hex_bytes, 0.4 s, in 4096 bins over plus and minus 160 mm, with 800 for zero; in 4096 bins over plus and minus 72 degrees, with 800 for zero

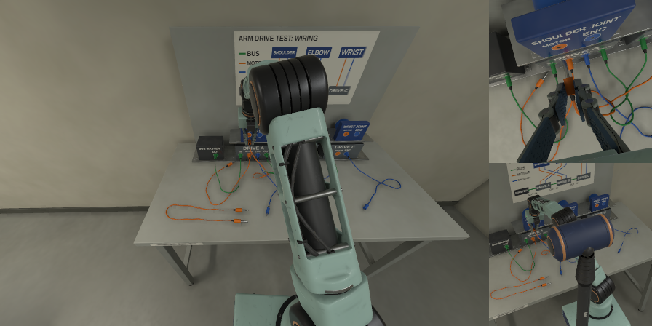R 25 468 670, 0 94 33, 100 -1 1, 14. Base. Camera 663, 0 67 74, 100 0 0

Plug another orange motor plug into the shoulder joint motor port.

8517ED84A800800800FFF800800800
